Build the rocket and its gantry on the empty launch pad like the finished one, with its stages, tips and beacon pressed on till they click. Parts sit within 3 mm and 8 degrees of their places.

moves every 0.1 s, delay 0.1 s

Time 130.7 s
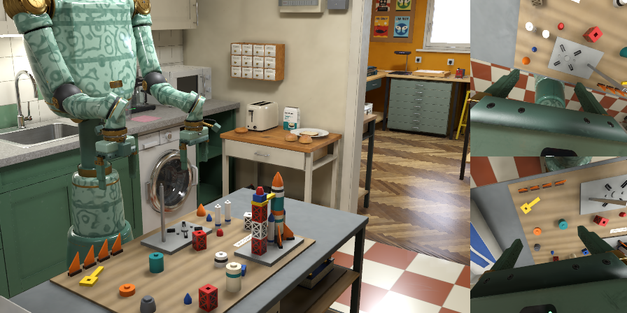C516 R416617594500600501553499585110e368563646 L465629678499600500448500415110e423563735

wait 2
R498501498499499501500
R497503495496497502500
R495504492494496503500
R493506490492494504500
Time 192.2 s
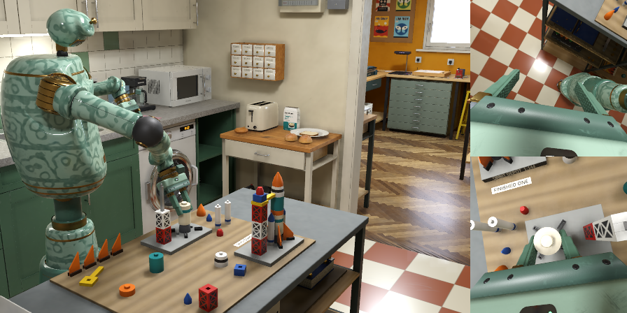C516 R456667657539587471443498418043e437582611 L389624808547587484467501406110e294587802

R502513498
hold
hold
R501509498
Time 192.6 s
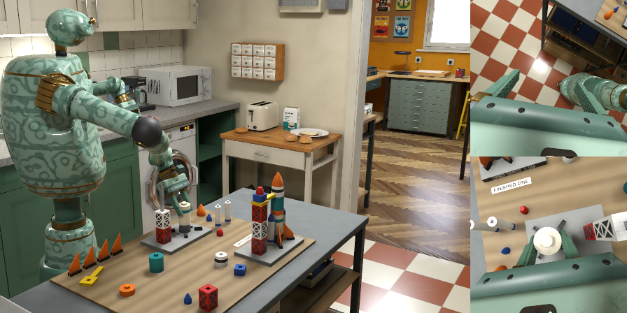C516 R455667657539587471443498418043e437582611 L389624808547587484467501406110e294588802

R501504499
R500502499
R500500500
R500500500500500500500
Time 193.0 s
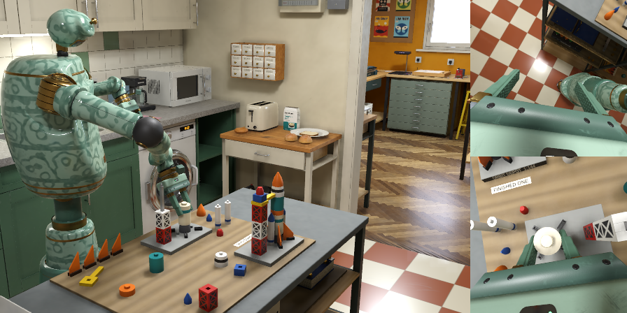C516 R455667657539587471443498418043e437582611 L390624808547587484467501406110e294588802

R500500500500500500512
hold
hold
hold
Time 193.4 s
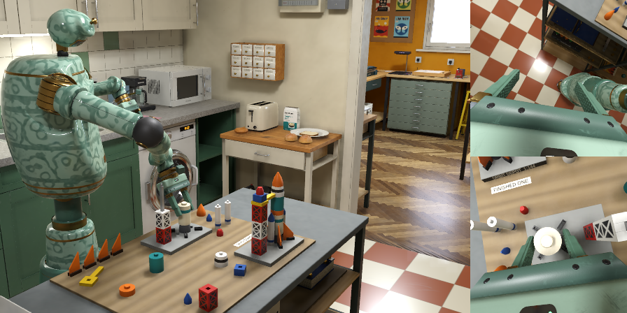C516 R456667657539587471443498418055e437582611 L390624808547587484467501406110e294588802

R500498500
R500492500
R500485500
R499477500
R499472499
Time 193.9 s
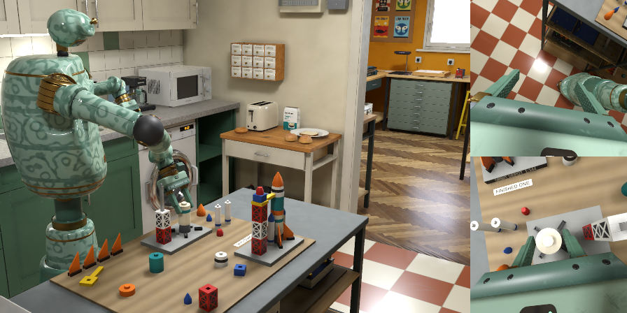C516 R456664657539587471443498418055e437580610 L390624808547587484467501406110e294588802

R500473499
R500477500
R500483500
R500489500
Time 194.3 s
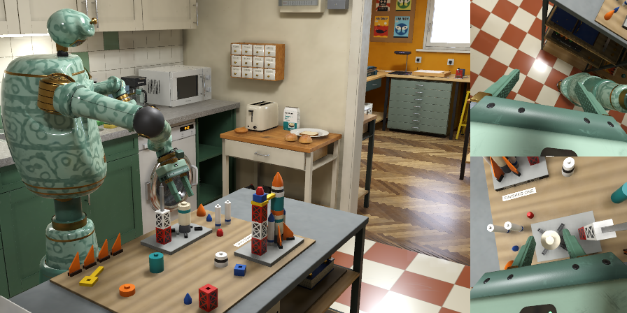C516 R456653657539587471443498418055e439573608 L390624808547587484467501406110e294588802

R500495500
hold
hold
hold
B500501499
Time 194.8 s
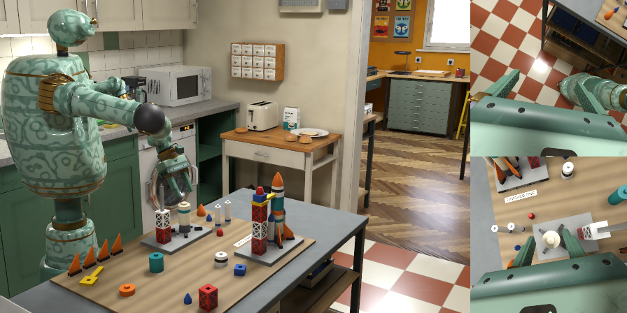C516 R456650657539587471443498418055e439572607 L390624808547587484467501406110e294588802

B500505493
R500499500 B501512482
B501521468
B502529455
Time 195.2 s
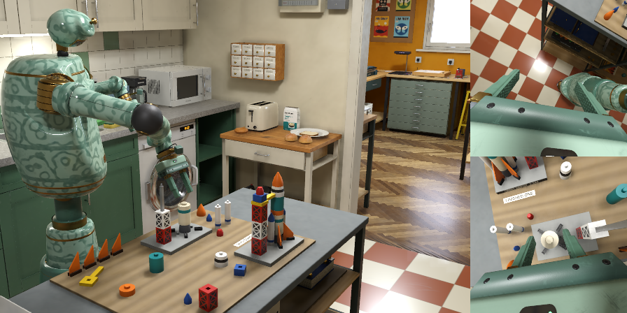C516 R455650656538587470441498419055e437572608 L392623809547587483465501406110e297588806

B503536445
B504542438
B504545432
B505547429
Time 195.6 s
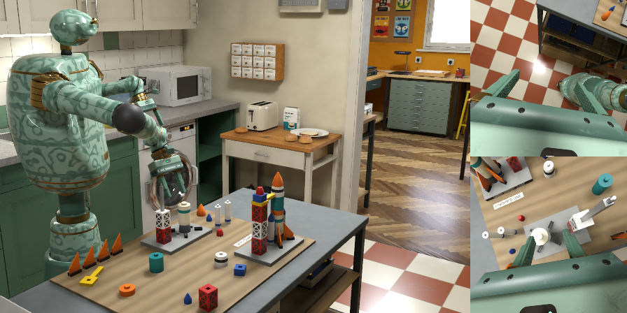C516 R447650655533587464429498430055e422572609 L410624815544587476451501413110e315588827

B505547429
B504545432
B504541437
B503536445
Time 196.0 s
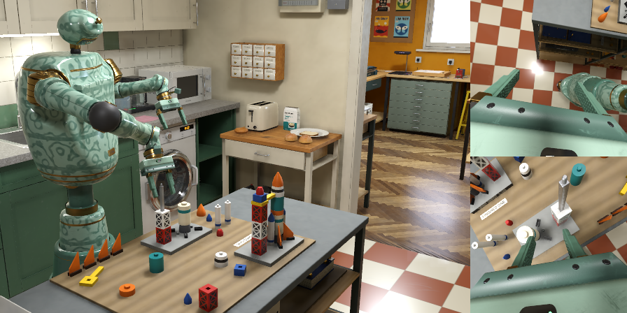C516 R437650654525587458416498446055e403572615 L435624819537587467433501426110e344588850

B502529456
B502522467
B501513480
hold
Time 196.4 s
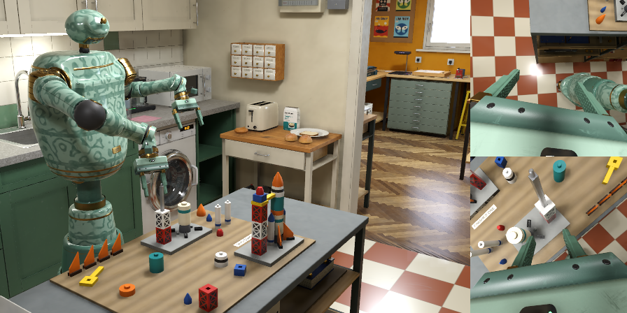C516 R431650655519587455409498459055e391572620 L451624819532587462424501436110e366587862

hold
R496495496501501500500 B500500500
R494491493502504500500
R488492485504509501500
